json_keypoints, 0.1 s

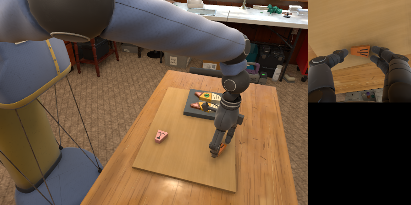R 899 -57 816, 0 0 -100, 31 95 0, 65, tips 0 -44 176, 15 43 178, -15 43 178. Base. Camera 832 -645 1393, -24 78 -58, 96 29 0
{"arm": {"points": [898.2, -57.3, 936.1, 885.7, -97.4, 816.0, 911.9, -16.6, 816.3], "thumb": [0.0, -44.4, 176.4], "index": [15.2, 42.7, 178.0], "middle": [-15.2, 43.4, 177.9]}, "base": [0.0, 0.0, 0.000]}

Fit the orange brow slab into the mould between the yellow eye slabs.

{"arm": {"points": [897.7, -57.8, 930.6, 885.6, -98.0, 810.4, 911.6, -16.9, 810.8], "thumb": [0.0, -44.6, 176.4], "index": [15.2, 43.0, 178.1], "middle": [-15.2, 43.2, 177.9]}, "base": [0.0, 0.0, 0.001]}
